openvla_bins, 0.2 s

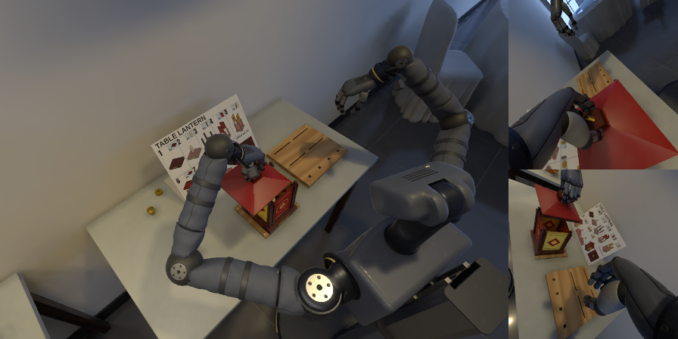R 337 -211 979, 0 61 79, -100 -4 4, 20, tips 15 30 124, 21 64 126, 4 65 125, -12 65 121, -27 67 109. L -2 15 880, 1 61 79, -70 57 -43, 32, tips 15 -24 124, 20 -70 126, 4 -71 126, -12 -63 122, -28 -66 109. Base. Camera 1795, 0 -61 -79

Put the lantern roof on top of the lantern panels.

128 128 128 128 128 128 52 128 128 128 128 128 128 128 128 128 128 128 128 128 128 128 158 116 138 128 129 129 45 128 128 128 128 128 128 128 128 128 128 128 128 128 128 128 128 128 128
